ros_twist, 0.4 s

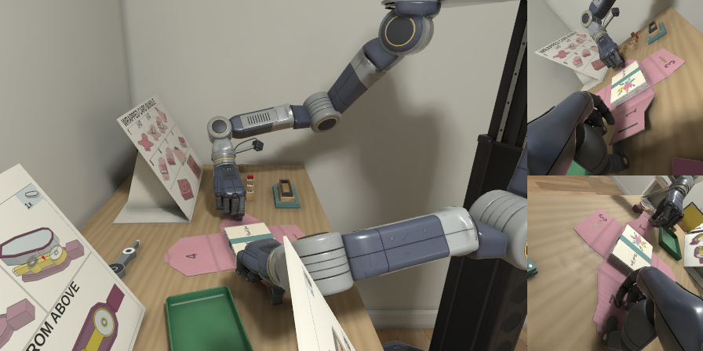R 470 -304 -3, 0 0 -100, 4 100 0, 15, tips 17 26 106, 17 67 107, 6 44 74, -10 41 66, -21 39 59. L 508 16 23, 3 -32 -95, -9 94 -32, 14, tips 17 -27 106, 18 -67 108, 6 -44 75, -10 -40 66, -22 -39 59. Base. Camera 702 508 430, -33 -88 -35, -94 35 2

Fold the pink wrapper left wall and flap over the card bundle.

right_twist: {linear: {x: 0.000, y: 0.000, z: 0.000}, angular: {x: 0.00, y: 0.00, z: 0.00}}
right_gripper: {position: 0.018}
right_thumb: {thumb_x: 0.000, thumb_y: 0.000, thumb_z: 0.000}
right_index: {index_x: 0.000, index_y: 0.000, index_z: 0.000}
right_middle: {middle_x: 0.000, middle_y: 0.000, middle_z: 0.000}
right_ring: {ring_x: 0.000, ring_y: 0.000, ring_z: 0.000}
right_little: {little_x: 0.000, little_y: 0.000, little_z: 0.000}
left_twist: {linear: {x: -0.001, y: -0.042, z: 0.069}, angular: {x: 0.00, y: 0.00, z: 0.00}}
left_gripper: {position: 0.007}
left_thumb: {thumb_x: -0.001, thumb_y: -0.006, thumb_z: 0.000}
left_index: {index_x: 0.001, index_y: 0.017, index_z: 0.000}
left_middle: {middle_x: 0.000, middle_y: 0.000, middle_z: 0.000}
left_ring: {ring_x: 0.000, ring_y: 0.000, ring_z: 0.000}
left_little: {little_x: 0.000, little_y: 0.000, little_z: 0.000}
cmd_vel: {linear: {x: 0.000, y: 0.000}, angular: {z: 0.000}}
